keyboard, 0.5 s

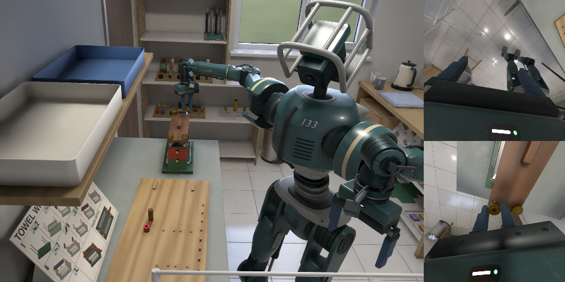R -95 669 1619, 0 100 0, -85 1 -52, 26. L 322 517 555, 0 100 0, -53 0 85, 110. Base. Camera 887, 2 47 88, 100 -4 0

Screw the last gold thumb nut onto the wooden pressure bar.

R> f12 x26
